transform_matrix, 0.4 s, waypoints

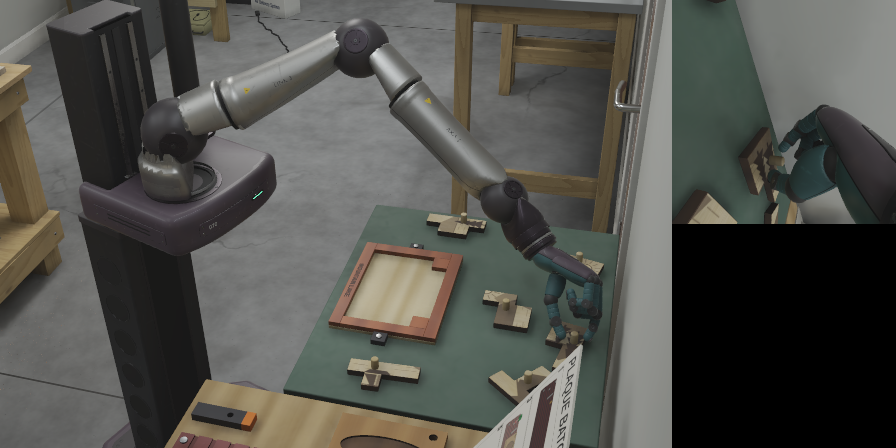R 763 132 29, 32 -59 -74, 90 42 5, 14, tips 15 26 124, 15 67 126, 6 44 75, -10 40 66, -21 39 59. Base. Camera 1142 -951 982, -51 66 -55, 81 59 -5
matrix: -0.284 0.905 0.317 0.763 0.689 0.423 -0.589 0.132 -0.667 0.052 -0.744 0.029; gripper: 0.014; thumb: 0.015 0.026 0.124; index: 0.015 0.067 0.126; middle: 0.006 0.044 0.075; ring: -0.010 0.040 0.066; little: -0.021 0.039 0.059
base: 0.000 0.000 0.000

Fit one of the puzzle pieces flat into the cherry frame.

matrix: -0.287 0.902 0.322 0.763 0.685 0.428 -0.590 0.131 -0.670 0.052 -0.741 0.029; gripper: 0.003; thumb: 0.015 0.034 0.124; index: 0.016 0.058 0.125; middle: 0.006 0.043 0.075
